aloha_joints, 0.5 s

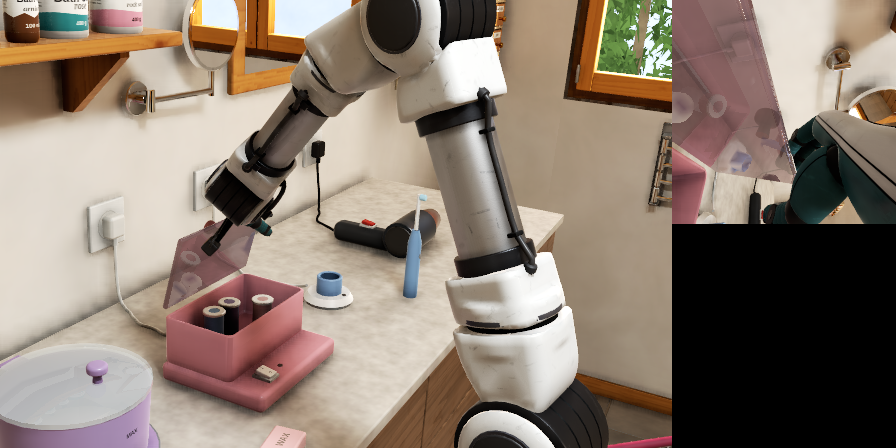R joints 54 17 -8 120 66 -42 -88, 427 -695 214, -58 -50 -64, 41 -86 30, 42, tips 15 19 125, 23 75 126, 6 76 126, -10 41 66. Camera 680 479 624, -30 -90 -32, -95 29 6
[0.947, 0.303, -0.139, 2.089, 1.152, -0.730, -1.542, 0.43, 0.015, 0.019, 0.125, 0.023, 0.075, 0.126, 0.006, 0.076, 0.126, -0.010, 0.041, 0.066]

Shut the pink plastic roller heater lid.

[0.961, 0.273, -0.154, 2.284, 0.998, -0.811, -1.350, 0.42, 0.014, 0.018, 0.125, 0.023, 0.075, 0.126, 0.006, 0.075, 0.126, -0.010, 0.041, 0.066]
